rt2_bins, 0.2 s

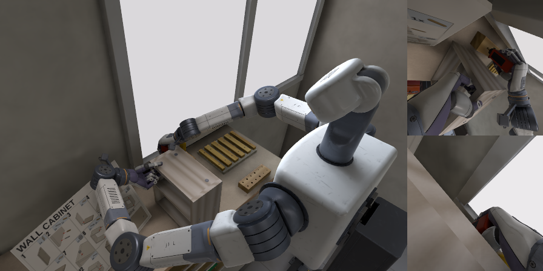R 678 17 155, 3 -1 -100, 95 30 3, 36, tips 16 19 124, 20 70 125, 3 69 125, -13 63 121, -28 65 109. L 568 132 250, -27 -94 19, -3 21 98, 11, tips 15 -33 124, 24 -59 126, 7 -58 125, -10 -43 56, -22 -41 51. Base. Camera -71 545 1031, 54 -55 -64, -69 -73 4

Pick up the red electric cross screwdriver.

0 128 128 131 128 128 128 199 128 128 128 128 128 128 128 128 128 128 128 129 128 128 128 128 128 128 128 128 128 255 128 128 128 128 128 128 128 128 128 128 128 128 128 128 128 128 128 128
